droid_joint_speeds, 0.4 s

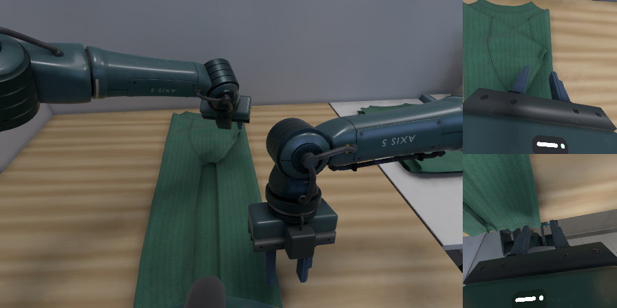R joints 92 38 -96 130 -72 85 89, 243 -104 89, -34 0 -94, 3 -100 -1, 40. L joints 103 3 -114 70 -100 52 61, 623 -51 111, 55 -15 -82, -26 -97 1, 40. Torso joints 348. Base. Head -5 42. Camera 113 -7 462, 74 -7 -67, -9 -100 0

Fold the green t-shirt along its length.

[0.00, 0.00, 0.00, 0.00, 0.00, 0.00, 0.00, 0.64, 0.15, 0.05, 0.04, 0.17, 0.09, 0.23, 0.18, 0.64, -0.001, 0.000, 0.000, 0.000, 0.00, 0.00]
